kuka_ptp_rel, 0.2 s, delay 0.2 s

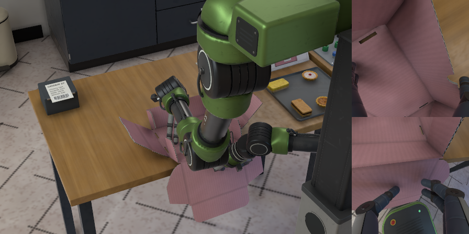R joints -49 -16 104 -10 -48 141, 384 -17 796, 49 -30 -82, -22 -95 21, 44, tips 0 -31 146, 12 30 146, -12 30 147. L joints -14 18 70 30 -44 140, 643 31 818, 15 -13 -98, 75 -64 20, 126, tips 0 101 128, 12 -102 129, -12 -102 129. Torso joints 676. Base. Camera -666 764 2009, 69 -38 -62, -49 -87 -1

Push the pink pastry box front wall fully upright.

R: PTP_REL {A1 0.89, A2 0.47, A3 -0.29, A4 -0.07, A5 0.62, A6 -1.35}
R: GRIP(45.6)
L: SET_index({index_x 0.0, index_y -0.9, index_z -0.9})
